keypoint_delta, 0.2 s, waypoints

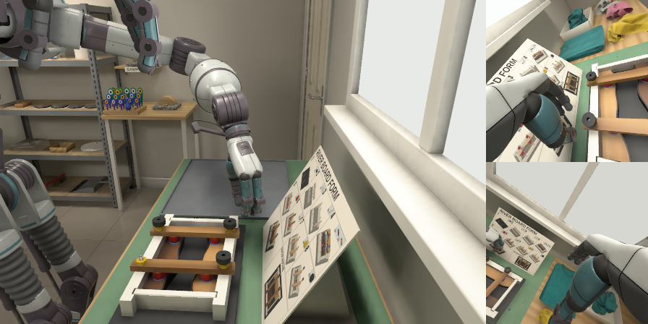R -181 29 421, 0 100 0, 100 0 -5, 119, tips 21 -14 152, 30 130 154, 6 130 155. L -1 416 773, 1 100 0, -45 1 89, 36, tips 22 -30 153, 33 -86 154, 9 -86 155. Base. Camera 561, 0 36 93, 100 1 0

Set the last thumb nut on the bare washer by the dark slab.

R500500500500500500500500500t500500500 L513509553501500506496500494t500500500i500500500m500500500 B500500500
